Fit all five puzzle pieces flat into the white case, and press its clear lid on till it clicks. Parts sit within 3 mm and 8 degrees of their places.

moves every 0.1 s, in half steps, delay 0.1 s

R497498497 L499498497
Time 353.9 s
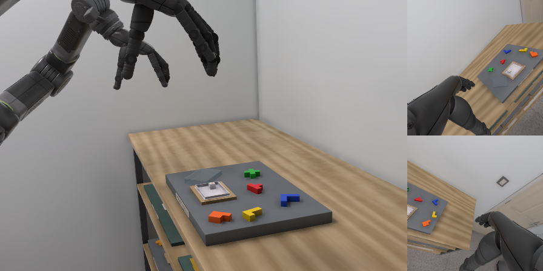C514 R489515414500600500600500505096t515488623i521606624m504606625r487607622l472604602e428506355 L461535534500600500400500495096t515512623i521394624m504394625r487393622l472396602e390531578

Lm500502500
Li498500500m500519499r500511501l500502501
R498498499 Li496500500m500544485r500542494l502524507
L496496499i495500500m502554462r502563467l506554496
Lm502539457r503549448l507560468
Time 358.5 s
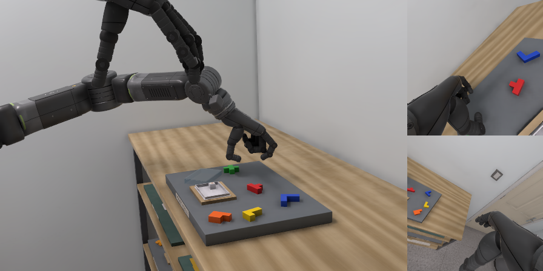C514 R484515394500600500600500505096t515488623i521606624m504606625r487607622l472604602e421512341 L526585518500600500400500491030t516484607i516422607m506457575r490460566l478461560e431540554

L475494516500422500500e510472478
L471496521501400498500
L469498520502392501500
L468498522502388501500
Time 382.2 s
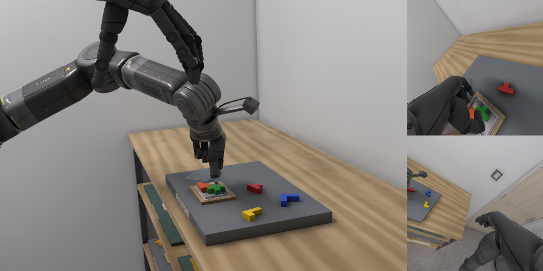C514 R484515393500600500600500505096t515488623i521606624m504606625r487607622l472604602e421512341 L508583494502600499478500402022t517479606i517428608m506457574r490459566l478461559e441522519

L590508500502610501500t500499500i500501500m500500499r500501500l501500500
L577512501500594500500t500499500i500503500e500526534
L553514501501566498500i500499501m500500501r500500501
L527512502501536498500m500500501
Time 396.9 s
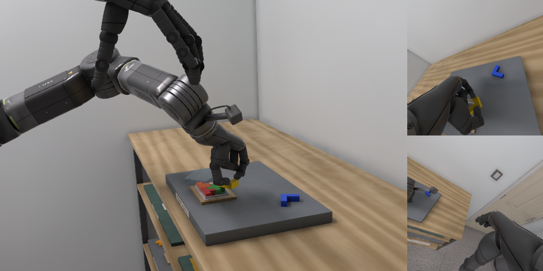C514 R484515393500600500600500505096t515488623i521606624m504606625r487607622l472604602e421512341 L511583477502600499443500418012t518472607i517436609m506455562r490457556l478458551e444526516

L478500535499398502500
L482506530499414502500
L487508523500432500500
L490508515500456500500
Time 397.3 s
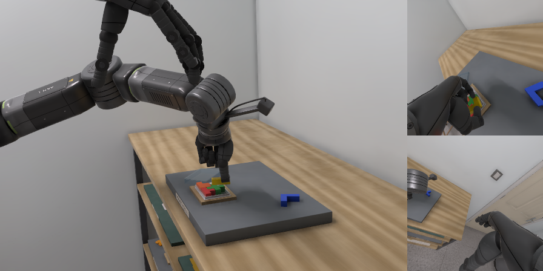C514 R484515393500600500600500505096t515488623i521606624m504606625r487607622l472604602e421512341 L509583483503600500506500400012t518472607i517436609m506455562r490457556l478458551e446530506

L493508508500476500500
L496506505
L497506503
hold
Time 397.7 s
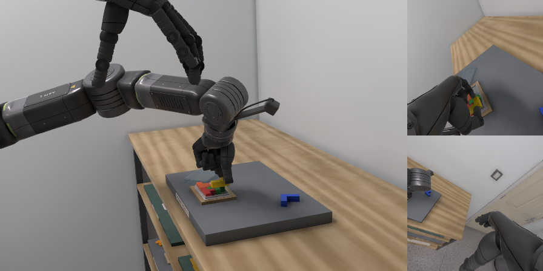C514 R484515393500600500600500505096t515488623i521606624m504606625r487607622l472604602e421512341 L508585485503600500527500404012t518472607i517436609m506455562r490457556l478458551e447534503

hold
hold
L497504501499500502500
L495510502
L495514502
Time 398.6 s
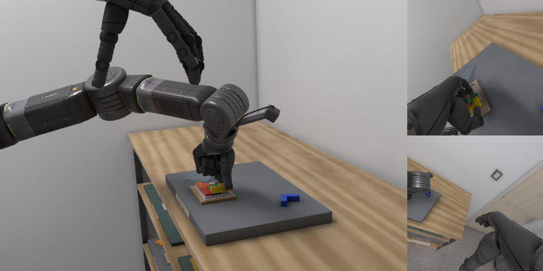C514 R484515393500600500600500505096t515488623i521606624m504606625r487607622l472604602e421512341 L507588486502600500527500404012t518472607i517436609m506455562r490457556l478458551e448536504

L494500504
L497502503
L497506501
L497506501
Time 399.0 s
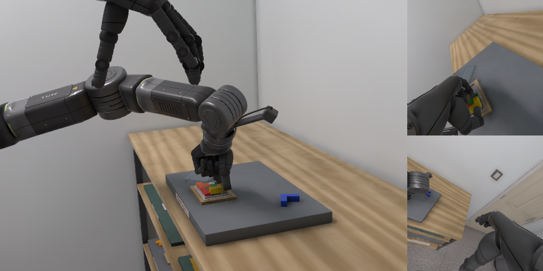C514 R484515393500600500600500505096t515488623i521606624m504606625r487607622l472604602e421512341 L507589486502600500526500404012t518472607i517436609m506455562r490457556l478458551e448536505

L500504500
hold
L497500501
hold
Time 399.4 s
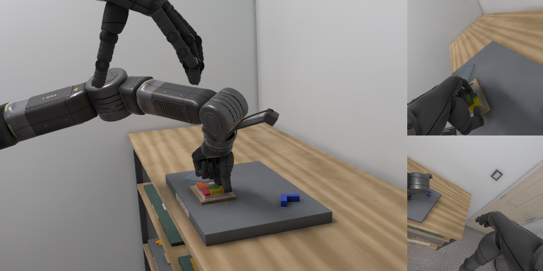C514 R484515393500600500600500505096t515488623i521606624m504606625r487607622l472604602e421512341 L507590486502600500526500404012t518472607i517436609m506455562r490457556l478458551e448536505

hold
hold
Lt499496498i501505498
Lt500500499i500501500
L499498502t500501500i500499500
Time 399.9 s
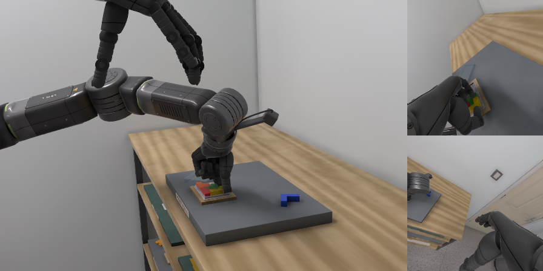C514 R484515393500600500600500505096t515488623i521606624m504606625r487607622l472604602e421512341 L507590486502600500526500404012t518472607i517436609m506455562r490457556l478458551e448536505

Lt500502500i500498500
Lt500503500i500497500
Lt500503500i500496500
Lt500501500i499497500
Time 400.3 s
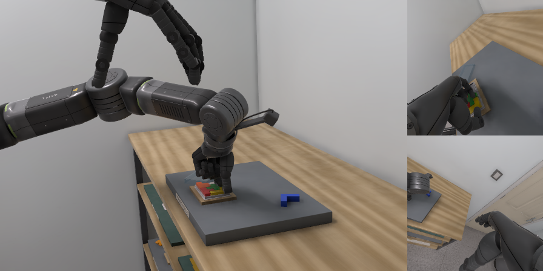C514 R484515393500600500600500505096t515488623i521606624m504606625r487607622l472604602e421512341 L507590486502600500526500404014t518474607i518435608m506455562r490457556l478458551e448536505

Li499497500
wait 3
Li500500501
hold
hold
L497492501t499505500i499493500m500501504r500500503l500501503
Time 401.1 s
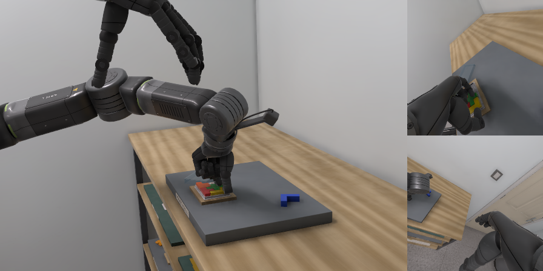C514 R484515393500600500600500505096t515488623i521606624m504606625r487607622l472604602e421512341 L507590486502600500526500404017t518475607i517431609m506455562r490457556l478458551e448536505

L497486501t498509501i498488499m500502507r500501504
L500476500500504500500t498508500m500502507r500503504l501502506e497486490
L504470500500514500500i500497499m500500506r500502505l500501503e497480490
L518468496500534500500m500500505r500501504l501502503e496480494
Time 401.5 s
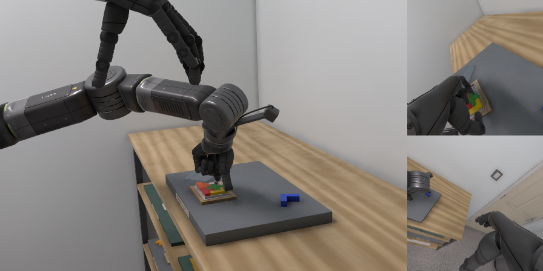C514 R484515393500600500600500505096t515488623i521606624m504606625r487607622l472604602e421512341 L507587486501600500525500403030t516484607i516420608m506457570r490460561l478460555e448535505

L533472493499558502500i500502500r500499503l501501503e493478502
L549480489499582502500m500500502r500500502
L558488488500596500500r500500502
L563496485498604499500l500500501
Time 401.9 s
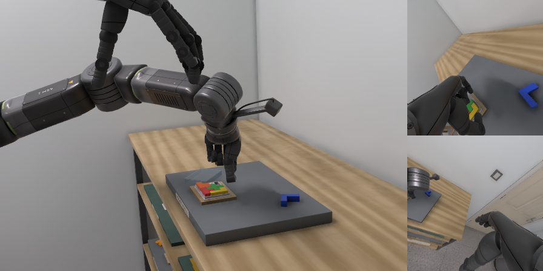C514 R484515393500600500600500505096t515488623i521606624m504606625r487607622l472604602e421511341 L514582484500600500484500401030t516484607i516422608m506457574r490460565l479461559e446530505

L563496485498606499500e494492545
L564496483498608499500
L564498483499608497500
L564502483499606497500
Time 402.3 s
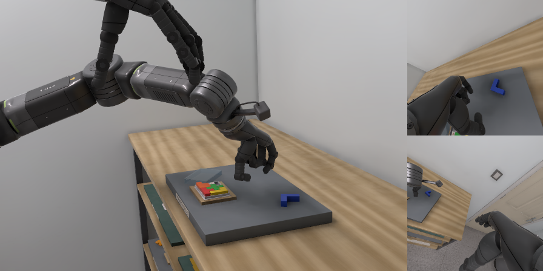C514 R484515393500600500600500505096t515488623i521606624m504606625r487607622l472604602e421512341 L527582480499600500424499435030t516484607i516422608m506457574r490460566l479461559e445529513

L563504485499604497500e508540524
L556508487499594497500e510542508
L547512490499580497500
L531514492499554497500
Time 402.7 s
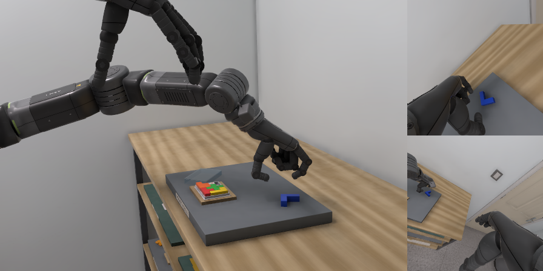C514 R484515393500600500600500505096t515488623i521606624m504606625r487607622l472604602e421512340 L539583477499600501400499495030t516484607i516422608m506457574r490460566l479461559e446535517

L517514496499530497500
L504510500
L499506502
L497504501498500499500
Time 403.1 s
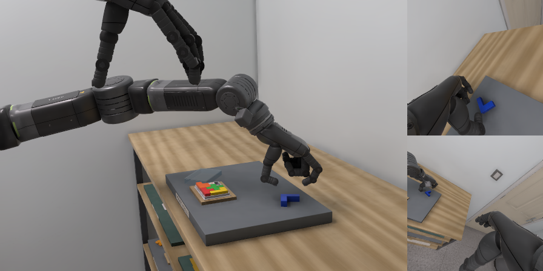C514 R484515393500600500600500505096t515488623i521606624m504606625r487607622l472604602e421512340 L542586476500600501401500515030t516484607i516422608m506457574r490460566l479461559e448541516

hold
L497498501
hold
hold
hold
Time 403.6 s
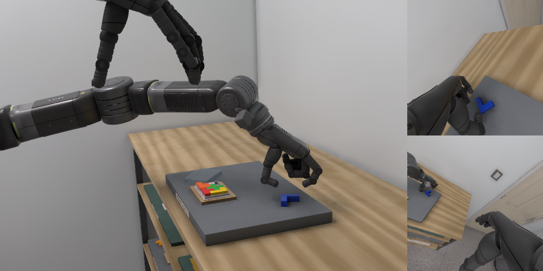C514 R484515393500600500600500505096t515488623i521606624m504606625r487607622l472604602e421512340 L542587476500600500401500515030t516484607i516422608m506457574r490460566l479461559e448541516

L497506501
L497514501
L497520501
L497518503
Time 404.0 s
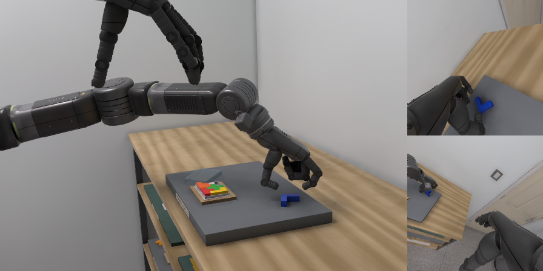C514 R484515393500600500600500505096t515488623i521606624m504606625r487607622l472604602e421512340 L542589476500600500401500515030t516484607i516422608m506457574r490460566l479461559e448542516

L497516503
L495512502
L496506500
L497502501
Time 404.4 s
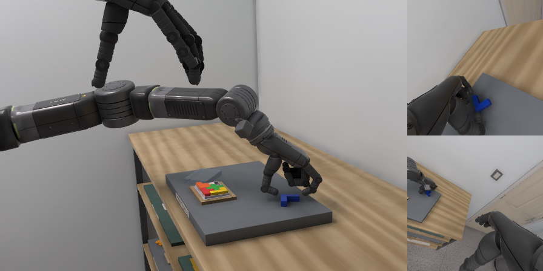C514 R484515393500600500600500505096t515488623i521606624m504606625r487607622l472604602e421512340 L542592476500600500401500514030t516484607i516422608m506457574r490460566l479461559e448544517

hold
hold
hold
Lt501495499i501504500
hold
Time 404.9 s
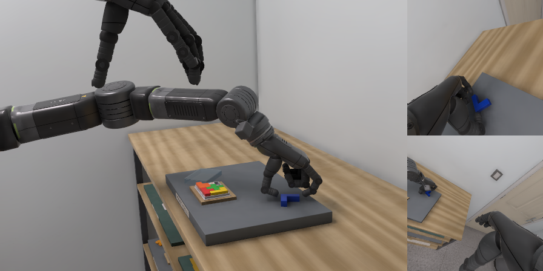C514 R484515393500600500600500505096t515488623i521606624m504606625r487607622l472604602e421512340 L542592476500600500401500514030t516484607i516422608m506457574r490460566l479461559e448544517

Li501505500
Lt500497500i500505500
Li500505500
Lt500498500i500505500
